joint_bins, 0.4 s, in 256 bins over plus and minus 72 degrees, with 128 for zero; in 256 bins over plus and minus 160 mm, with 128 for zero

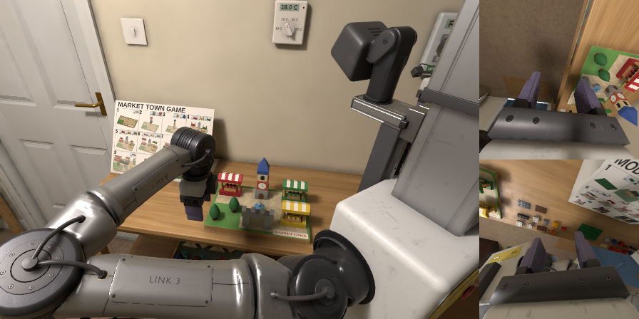R joints 30 119 14 130 141 -104 53, 214 -365 369, 0 0 -100, -19 -98 0, 51. L joints 128 67 -110 133 -69 92 -67, 354 291 210, 0 0 -100, 77 -64 0, 60. Torso joints 423. Base. Camera -107 451 676, 71 -42 -56, -50 -86 1

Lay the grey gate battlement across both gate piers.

done
